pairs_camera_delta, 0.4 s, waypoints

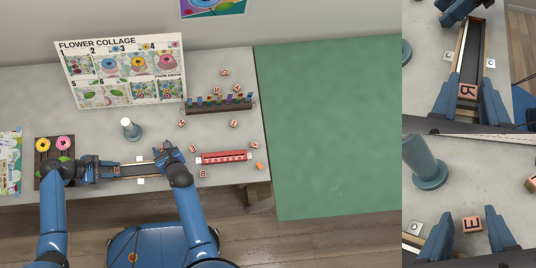R -144 51 1379, -37 -44 82, 86 -49 12, 44. L -305 129 1339, 79 7 61, 10 97 -24, 30. Base. Camera 1383, 0 -24 -97

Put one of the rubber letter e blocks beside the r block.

R: position x=+0 y=+0 z=+0 grip=-30 | L: position x=+0 y=+0 z=+0 rotation rx=+0.0 ry=-0.1 rz=+0.0 grip=+6 | base forward=+0 left=+0 turn_left=+0.0
